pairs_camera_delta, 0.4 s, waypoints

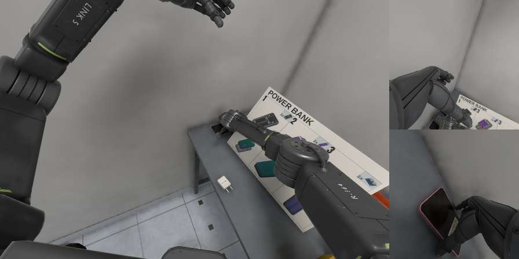R 162 -16 842, 38 44 81, -41 -70 58, 61, tips 13 -11 103, 13 89 104, 5 37 62, -8 33 56, -18 33 50. L 63 -247 358, 77 56 29, -32 74 -59, 81, tips 13 10 103, 18 -89 104, 3 -89 105, -11 -90 102, -24 -88 86. Base. Head 7 50. Camera 1501, 0 -64 -77

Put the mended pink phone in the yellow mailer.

R: position x=+0 y=+2 z=+2 rotation rx=+0.1 ry=+0.0 rz=-0.1 grip=-1 thumb thumb_x=+0 thumb_y=+0 thumb_z=+0 index index_x=+1 index_y=+0 index_z=+0 middle middle_x=+0 middle_y=+0 middle_z=+0 ring ring_x=+0 ring_y=+0 ring_z=+0 little little_x=+0 little_y=-1 little_z=+1 | L: position x=-1 y=+0 z=+0 rotation rx=+0.1 ry=+0.0 rz=+0.0 | base forward=+0 left=+0 turn_left=+0.0
